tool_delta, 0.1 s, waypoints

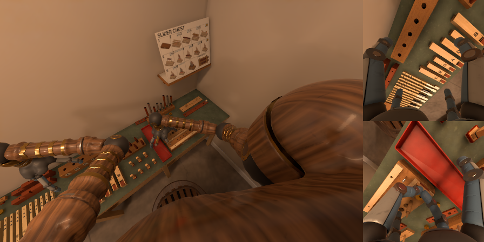R -137 875 419, 6 100 3, -60 1 80, 0, tips 0 -14 176, 116 0 177, 5 -2 164, -116 0 177. L -703 735 152, 0 100 0, 91 0 42, 195, tips 0 110 179, 110 0 179, 0 -110 179, -110 0 179. Base. Head -25 56. Camera 1716, 0 83 55, 100 0 0

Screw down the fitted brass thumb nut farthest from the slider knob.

R499505499499500501500t500525482i500500500m495485488r500500500 L500498501500500500500 E501500
